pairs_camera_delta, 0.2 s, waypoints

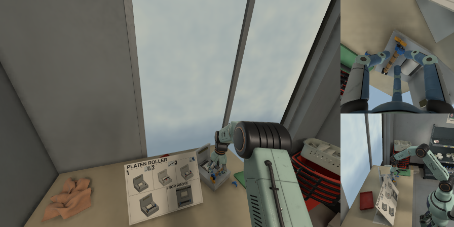R 294 365 756, 1 92 39, -58 -32 75, 38, tips 0 -27 147, 23 14 147, -23 14 147. Base. Camera 1609, 0 -92 -39

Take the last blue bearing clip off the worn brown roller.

position x=-8 y=+1 z=+1 rotation rx=+0.0 ry=-0.5 rz=+0.2 grip=+1 thumb thumb_x=+0 thumb_y=+0 thumb_z=+0 index index_x=+1 index_y=+1 index_z=+0 middle middle_x=-1 middle_y=+0 middle_z=+0 | base forward=+0 left=+0 turn_left=+0.0
